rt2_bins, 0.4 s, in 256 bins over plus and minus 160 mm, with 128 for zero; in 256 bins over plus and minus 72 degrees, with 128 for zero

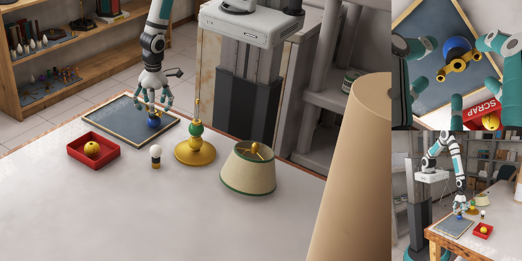R 485 -64 106, 0 0 -100, 100 0 0, 83, tips 0 -50 147, 47 -15 147, 29 40 147, -29 40 147, -47 -15 147. Base. Camera 1581 910 1005, -67 -48 -57, -60 80 4

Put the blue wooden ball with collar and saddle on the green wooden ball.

0 127 128 101 128 128 128 134 128 132 128 124 130 128 126 124 128 131 125 128 132 129 128 128 128 128
